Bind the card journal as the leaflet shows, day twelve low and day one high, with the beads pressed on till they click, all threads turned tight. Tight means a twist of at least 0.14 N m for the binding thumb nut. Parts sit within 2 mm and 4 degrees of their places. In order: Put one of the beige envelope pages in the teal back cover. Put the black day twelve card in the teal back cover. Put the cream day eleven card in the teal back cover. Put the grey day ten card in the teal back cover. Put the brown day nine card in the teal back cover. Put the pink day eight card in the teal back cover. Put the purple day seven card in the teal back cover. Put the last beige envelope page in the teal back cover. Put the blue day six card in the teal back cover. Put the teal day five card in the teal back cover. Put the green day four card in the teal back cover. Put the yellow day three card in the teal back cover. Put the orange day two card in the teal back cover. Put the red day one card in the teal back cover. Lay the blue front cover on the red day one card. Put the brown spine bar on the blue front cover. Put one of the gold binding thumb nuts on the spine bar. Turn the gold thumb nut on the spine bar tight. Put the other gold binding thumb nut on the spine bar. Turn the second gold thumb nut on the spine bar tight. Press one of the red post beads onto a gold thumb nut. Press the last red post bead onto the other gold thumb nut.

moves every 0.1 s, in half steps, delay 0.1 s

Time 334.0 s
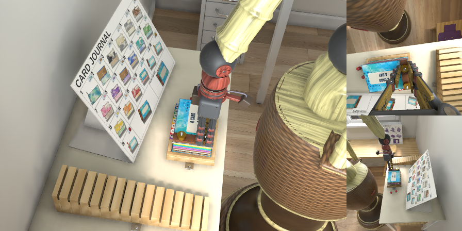C550 R534745438501600500457500410021e587587451

R504498499500624500500
R504498499502624500500
R504498499502624500500
R502498499500616502500
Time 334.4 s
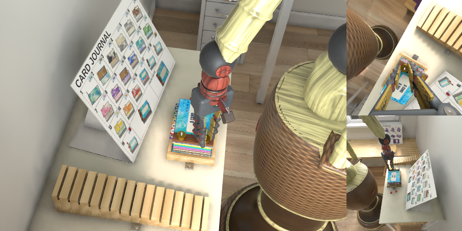C550 R534745437501600501403501477021e587587451

R502498499500574502500
R502496499500528500500
hold
hold
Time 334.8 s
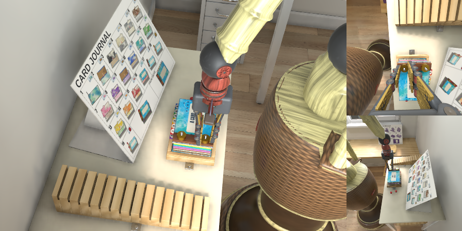C550 R534745437501600501401501511021e587587450

R502496500500530502500
R502496499500562502500
R502496499500576500500
R502496499500576500500
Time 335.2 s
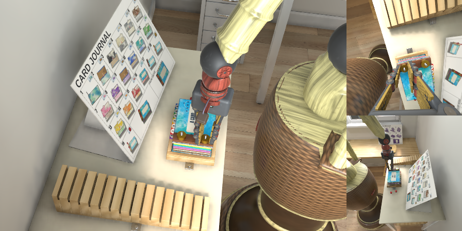C550 R534745437500600501410500544022e587587450

R502498500500578502500
R504498501500572502500
R504498501500546500500
hold
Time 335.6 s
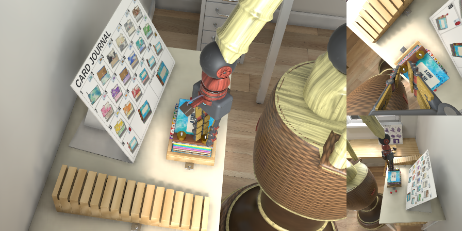C550 R534745437500600501439499580022e587587450

R504496499500504500500
hold
hold
R504496501498502500510
hold
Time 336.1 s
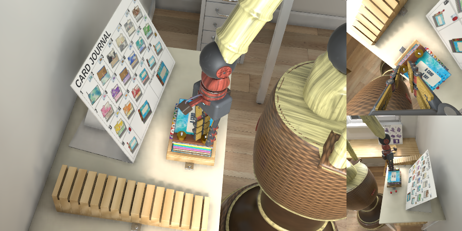C550 R534745437500600501441499581021e587587451

R506496501500500500500
hold
R502498500
R500498500
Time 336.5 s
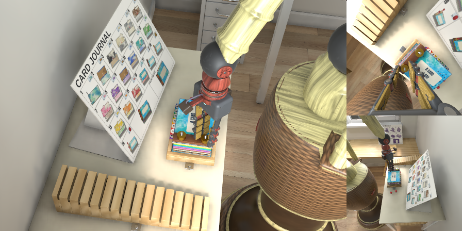C550 R534745437500600501441500581032e588587451

hold
hold
hold
R504496501500468500500
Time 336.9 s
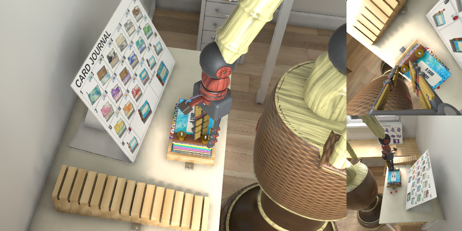C550 R534745437500600501441500581032e587587450

R504496501500442500468
R502496500500456500500
R501498502500484500500
hold
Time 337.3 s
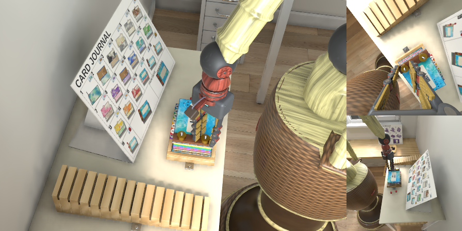C550 R534745437500600501421500562031e587587450

hold
hold
hold
hold
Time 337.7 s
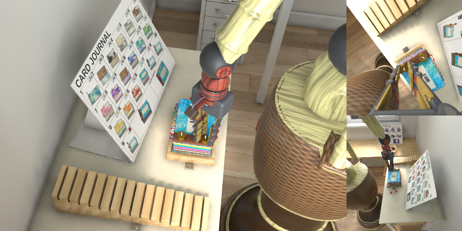C550 R534745437500600501421500562022e587587450

R504496501500504500500
R502496500500524500500
R502496500500546500500
R504496501500554502500
